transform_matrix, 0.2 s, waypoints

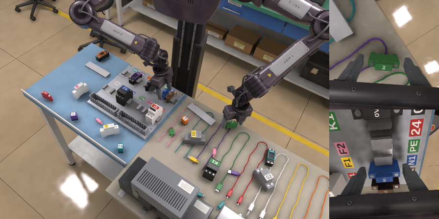R 258 11 844, 5 21 -98, -98 20 0, 67. L 288 355 832, 0 0 -100, -60 80 0, 74. Base. Camera 1043 303 1813, -57 -21 -80, -39 92 4
right matrix: -0.197 -0.979 0.046 0.258 -0.957 0.202 0.209 0.011 -0.214 -0.003 -0.977 0.844; gripper: 0.067
left matrix: -0.800 -0.600 0.001 0.288 -0.600 0.800 0.003 0.355 -0.003 0.002 -1.000 0.832; gripper: 0.074
base: 0.000 0.000 0.000

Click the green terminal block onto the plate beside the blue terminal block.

right matrix: -0.197 -0.979 0.045 0.257 -0.957 0.202 0.207 0.011 -0.212 -0.002 -0.977 0.843
left matrix: -0.800 -0.600 0.003 0.289 -0.600 0.800 0.002 0.354 -0.003 0.000 -1.000 0.828; gripper: 0.034
